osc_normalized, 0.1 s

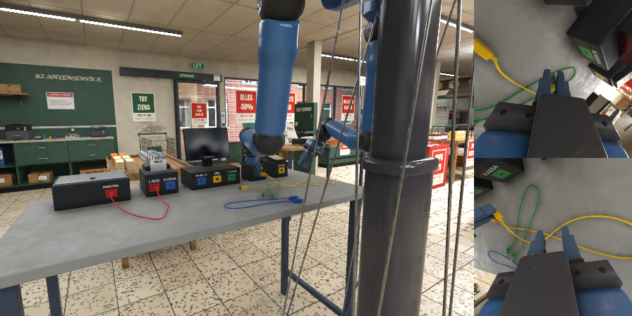R 466 -242 99, 34 39 -85, 0 -91 -41, 32. L 546 -26 65, 30 -44 -84, 48 -70 54, 12. Base. Camera -466 649 320, 87 -48 -15, -48 -87 -1

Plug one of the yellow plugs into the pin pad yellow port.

[0.004, 0.057, 0.001, 0.026, -0.001, 0.001, 0.32, -0.014, -0.051, 0.010, -0.053, -0.032, -0.089, 1.00, 0.000, 0.000, 0.000]
